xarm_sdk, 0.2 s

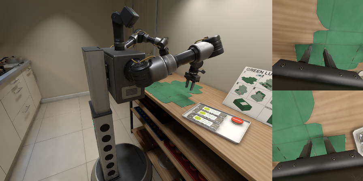R 578 -104 82, 1 12 -99, -2 -99 -12, 40. L 581 240 113, -1 -12 -99, -16 -98 12, 40. Base. Camera -210 -781 499, 39 82 -42, 90 -43 -1
right.set_servo_cartesian([578.2, -103.5, 82.1, -173.0, -0.3, -1.1])
right.set_gripper_position(310)
left.set_servo_cartesian([580.8, 239.6, 113.2, 173.1, -0.4, -9.1])
left.set_gripper_position(307)
base.move(0.0, 0.0, 0.0)

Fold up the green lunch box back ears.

right.set_servo_cartesian([578.2, -103.7, 81.9, -173.0, -0.3, -1.1])
left.set_servo_cartesian([582.3, 243.4, 86.5, 172.9, 0.0, -1.0])
